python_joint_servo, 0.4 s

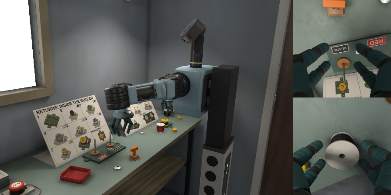R joints 73 75 -93 83 -92 70 -140, 449 -486 53, 0 -1 -100, 85 -53 0, 61, tips 19 -39 131, 19 38 131, -19 38 131, -19 -39 131. L joints 85 73 -97 133 -99 82 137, 351 243 131, 0 0 -100, 23 97 0, 42, tips 18 29 131, 19 -29 131, -19 -29 131, -19 29 131. Torso joints 722. Base. Camera -385 1176 622, 51 -82 -24, -84 -54 3
right.servo_j([1.274, 1.315, -1.628, 1.442, -1.608, 1.223, -2.449])
right.gripper.move(0.061)
right.move_thumb(0.019, -0.039, 0.131)
right.move_index(0.019, 0.038, 0.131)
right.move_middle(-0.019, 0.038, 0.131)
right.move_ring(-0.019, -0.039, 0.131)
left.servo_j([1.486, 1.278, -1.697, 2.317, -1.734, 1.436, 2.390])
left.gripper.move(0.042)
left.move_thumb(0.018, 0.029, 0.131)
left.move_index(0.019, -0.029, 0.131)
left.move_middle(-0.019, -0.029, 0.131)
left.move_ring(-0.019, 0.029, 0.131)
torso.move(0.722)
base.move(0.000, 0.000, 0.000)

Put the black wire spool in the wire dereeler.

right.servo_j([1.256, 1.304, -1.637, 1.425, -1.605, 1.193, -2.448])
right.gripper.move(0.062)
right.move_index(0.019, 0.039, 0.131)
right.move_middle(-0.019, 0.039, 0.131)
left.move_thumb(0.018, 0.030, 0.131)
